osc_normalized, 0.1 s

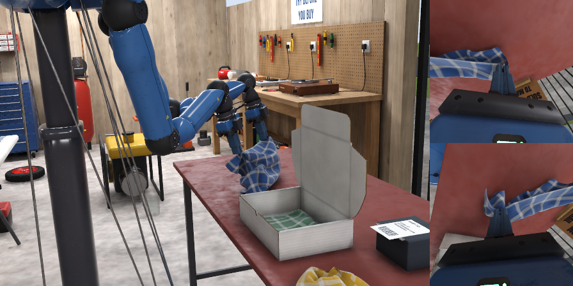R 448 59 147, 28 3 -96, 68 70 22, 3. L 613 225 148, 27 -6 -96, 69 71 16, 3. Base. Camera -22 -1409 527, 25 94 -22, 96 -27 -5

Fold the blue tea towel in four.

[-0.038, 0.073, -0.087, -0.005, 0.050, -0.001, 1.00, -0.037, 0.074, -0.089, 0.013, 0.045, 0.000, 0.96, 0.000, 0.000, 0.000]
